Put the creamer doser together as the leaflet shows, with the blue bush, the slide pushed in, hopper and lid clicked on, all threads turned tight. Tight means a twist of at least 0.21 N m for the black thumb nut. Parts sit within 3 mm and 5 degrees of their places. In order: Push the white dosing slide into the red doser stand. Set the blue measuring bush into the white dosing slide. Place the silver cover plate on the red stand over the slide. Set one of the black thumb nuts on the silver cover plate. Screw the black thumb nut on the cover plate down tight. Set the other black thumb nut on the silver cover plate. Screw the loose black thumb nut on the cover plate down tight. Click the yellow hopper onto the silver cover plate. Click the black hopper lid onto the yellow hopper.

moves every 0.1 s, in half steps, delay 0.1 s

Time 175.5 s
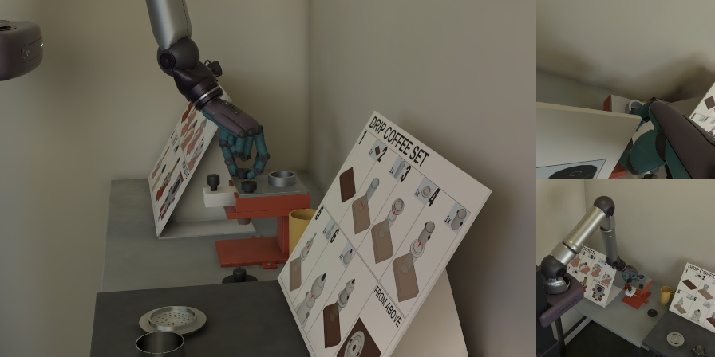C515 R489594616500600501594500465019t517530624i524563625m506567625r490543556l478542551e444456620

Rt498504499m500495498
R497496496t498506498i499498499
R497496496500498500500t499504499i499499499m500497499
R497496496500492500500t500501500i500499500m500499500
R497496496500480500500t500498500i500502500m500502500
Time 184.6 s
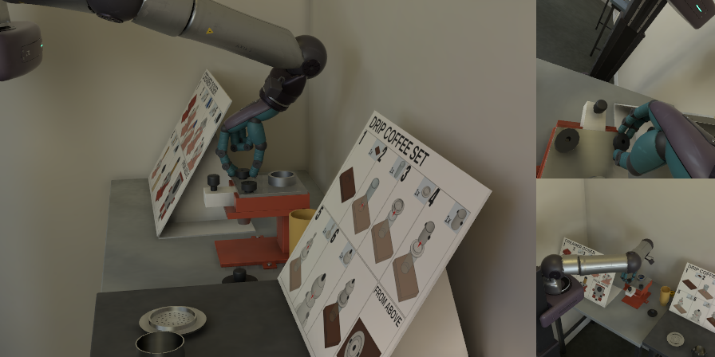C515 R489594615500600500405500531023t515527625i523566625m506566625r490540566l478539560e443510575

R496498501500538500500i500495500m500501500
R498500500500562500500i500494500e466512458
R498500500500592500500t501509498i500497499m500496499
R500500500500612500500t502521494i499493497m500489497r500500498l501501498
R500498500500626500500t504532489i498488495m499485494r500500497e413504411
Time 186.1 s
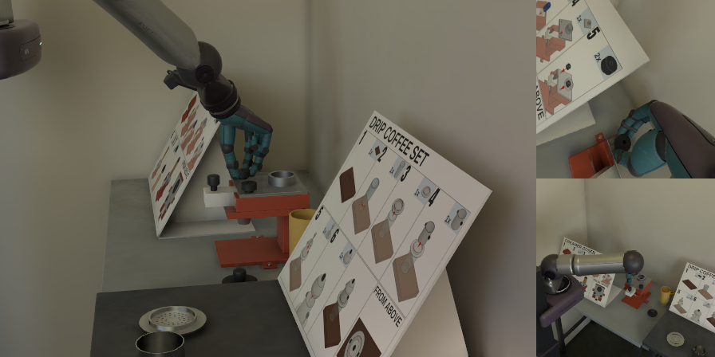C515 R489594616499600500573501569018t513529624i523562625m507563625r491541558l479541552e420484554

R498496498500566498500
Rt512535485m498481491r499501499l500501499
R499496496
hold
Rt511534485r500501499
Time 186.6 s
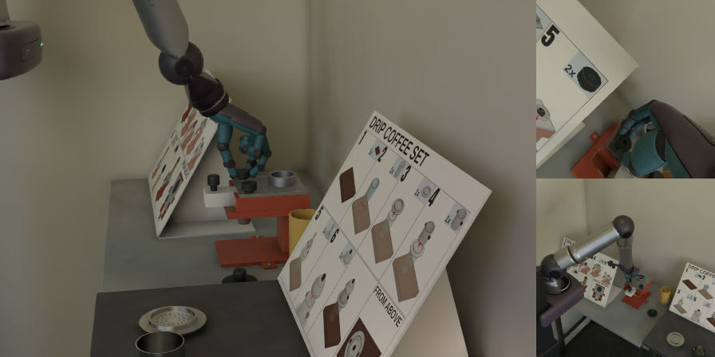C515 R488594616500600501591500540018t511529624i523562625m504564625r490542557l478542551e435462582

hold
R500498500500502500500
hold
R498498500500512500500
R498498500500528500500
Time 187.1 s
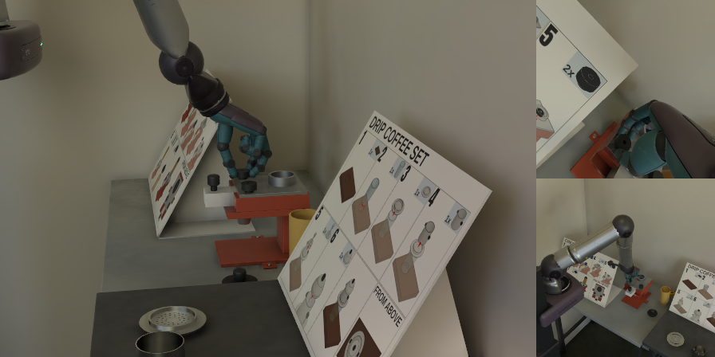C515 R488594616500600500592500540018t513529624i523562625m504563625r490543556l478542551e436461583

R498498500500540500500
R498498500500548500500
R498498500498538500500
R498498498498524500500
hold
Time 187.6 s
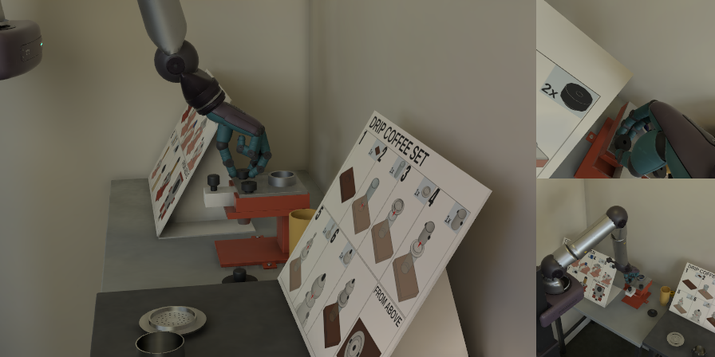C515 R489594616500600501599500516018t512529624i523562625m504563625r490543556l478542551e440458596

R498498498
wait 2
Rt511534485i497483493m501481491
hold
R497496496
hold
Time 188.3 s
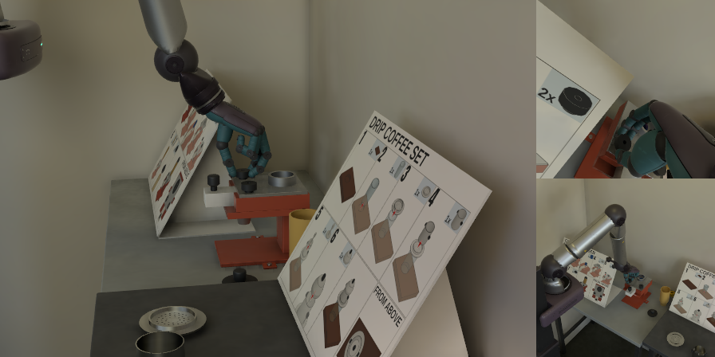C515 R489594616500600500599500514018t512529624i523562625m505563625r490543556l478542551e441457599

hold
R497496496500518500500
R498496498500534500500
R498496498500546500500
R498496498500548498500
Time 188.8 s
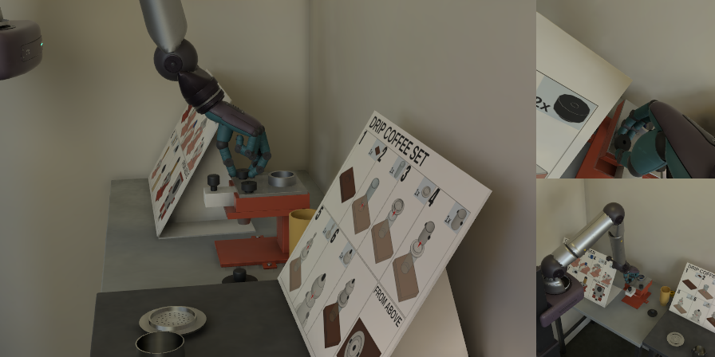C515 R489594616499600501600500504019t513529624i523562625m505564625r490543556l478542551e442457603

R497496496498536498500
Rt512535485
hold
hold
hold
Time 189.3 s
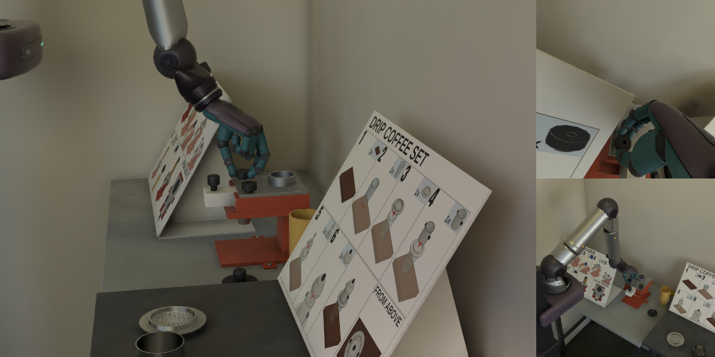C515 R489594616500600500599500486019t511529624i523562625m505564625r490543556l478542551e443456614

Rt514535485m500480490
R497496496500510500500
R497496496500526500500
R497496496500540500500
R495498495500548500500t506533485
R495498495500542500500
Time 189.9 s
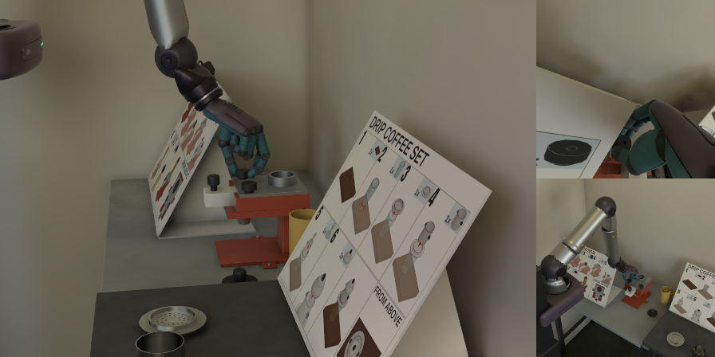C515 R489594616500600500597500476017t521531624i523561625m507564626r490543556l478542551e444456619

R491496491500528502500t492520489i499488495m499483492
Rt492511495i499486495m499482492
Rt492512495
Rt492513494
R485498494t492514493i498484494m496480491
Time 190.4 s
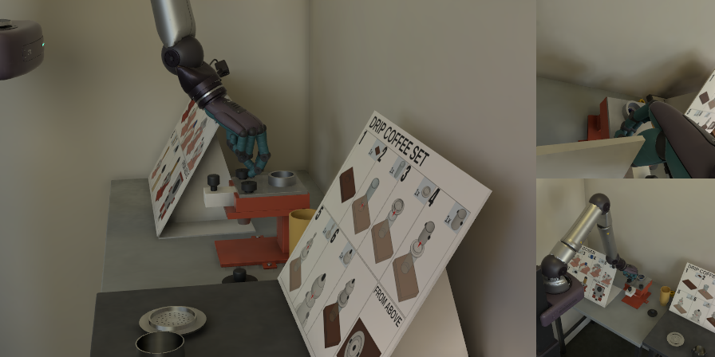C515 R490594616501600500591499459000t528551617i522557624m509561625r490543556l478542551e444456628

Rt494514493
Rt493505497i499491496m497486493r500500502l501499501
Rt492487504i500503499m499499497r500499503l501498505
Rt490474507i501512501m499508499r500498508l500499505
Rt489472507i501512501m499509499r500499505l500499504
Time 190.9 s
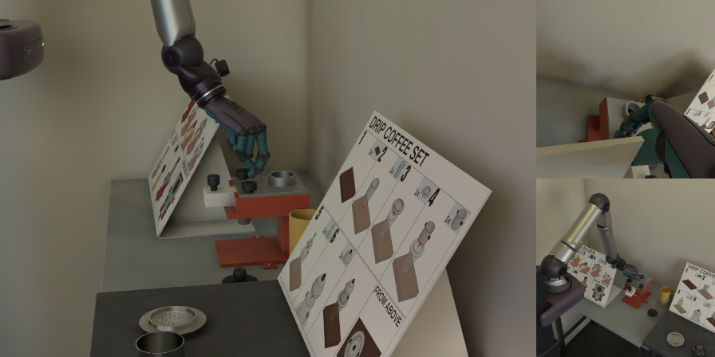C515 R490594616501600500591499459000t528551617i523558624m507562626r490542558l479541553e444456629

Rt487468507m499508500
Rt485470505m500503500r500500502l500500502
Rt484479501r500499503l500500502
Rt496500500m500499500r500500502
Rt501508500r500500502
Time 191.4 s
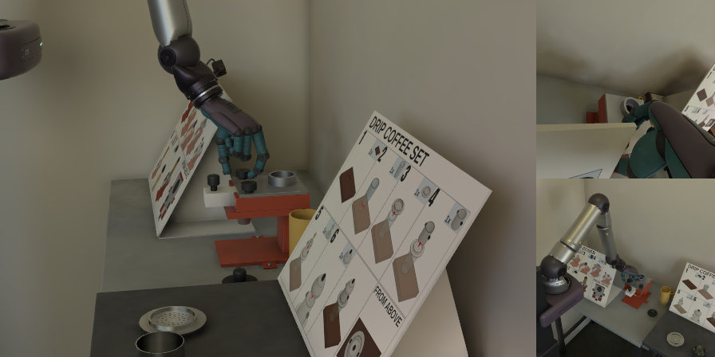C515 R488594615500600500591500458040t513515625i524570625m506571625r490540564l478540558e444456628

Rt504510500r500500501l501499501
R500498502
hold
hold
R498500500
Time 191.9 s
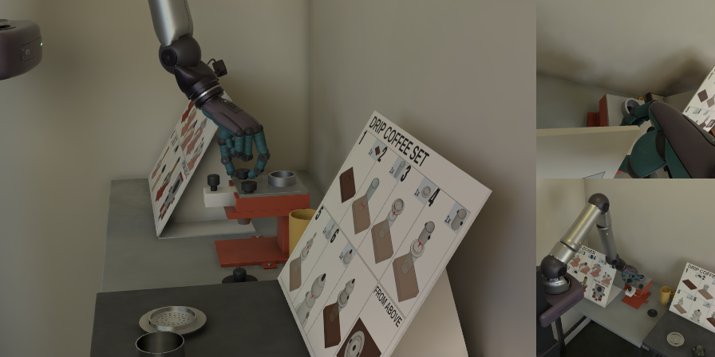C515 R489594616500600500591500459031t514524624i524570625m506570625r490540566l479539559e444456629

hold
hold
R498498500500494500500
R498498500500484500500
R498498498500460500500
R498498498500434500500
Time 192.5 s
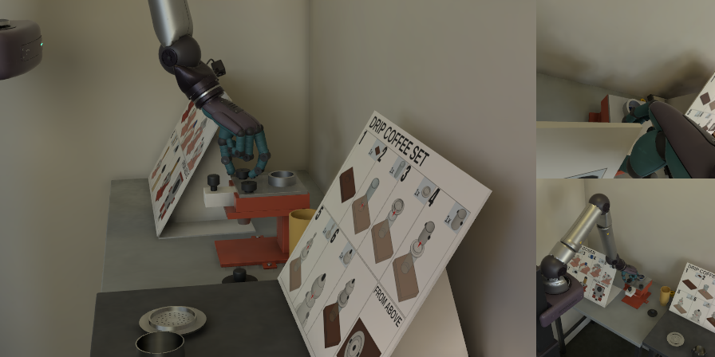C515 R489594616500600500593500463031t514524624i524570625m506570625r490540566l479539560e444456628

R498498498502412500500
R498498498502398500500
R498498498502396498500
R497496496502402498500
R495498497502412498500
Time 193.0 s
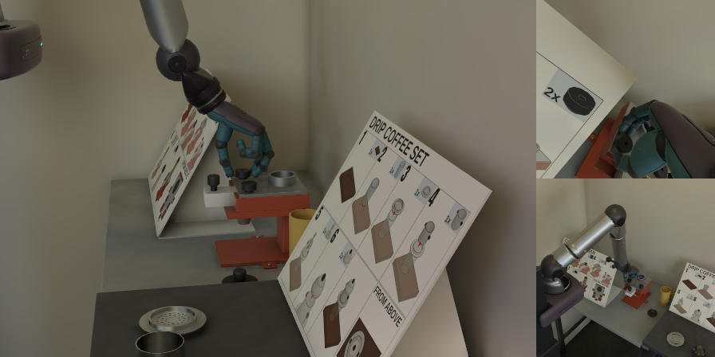C515 R488594616499600500597501524031t515524624i524570625m506570625r490540566l479539560e441457599

R497498496502418498500
R501498494502418498500e368682262
R506492487499416496500
R508490485501432496500
R505490489503456495500m501502502
